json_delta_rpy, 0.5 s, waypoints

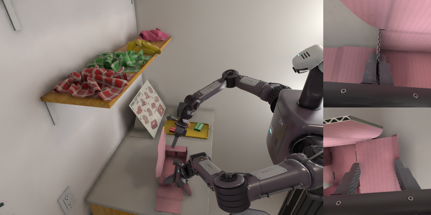R 608 -125 88, 28 46 -84, 6 -88 -46, 56. L 605 104 41, 75 3 -67, 4 -100 0, 2. Base. Camera 433 752 911, 22 -82 -53, -97 -23 -5

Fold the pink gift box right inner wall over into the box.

{"right": {"position": {"x": -3.1, "y": 26.2, "z": -15.6}, "rotation": {"roll": -3.8, "pitch": 2.0, "yaw": 1.2}}, "left": {"position": {"x": -1.3, "y": -1.7, "z": -3.3}, "rotation": {"roll": 0.0, "pitch": 0.6, "yaw": -0.6}, "grip": 0.00}, "base": {"forward": 0.0, "left": -0.1, "turn_left": 0.0}}
